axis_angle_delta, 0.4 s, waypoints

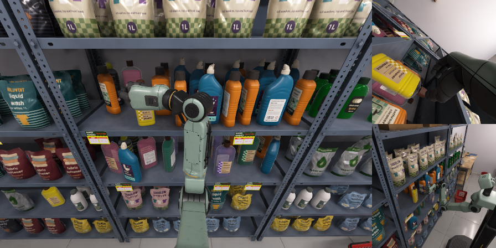R 654 172 1330, 91 40 4, -40 92 0, 53, tips 19 20 149, 31 92 150, 8 92 150, -13 48 79. Base. Head 0 31. Camera 120 0 1513, 85 0 -52, 0 -100 0

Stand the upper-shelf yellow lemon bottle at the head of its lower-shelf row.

position: 3.5 0.7 0.2; rotation: 0.25 -0.51 -0.82 0.2; gripper: 5.3; thumb: 0.0 0.0 0.0; index: 0.0 0.0 0.0; middle: 0.0 0.0 0.0; ring: 0.0 0.0 0.0
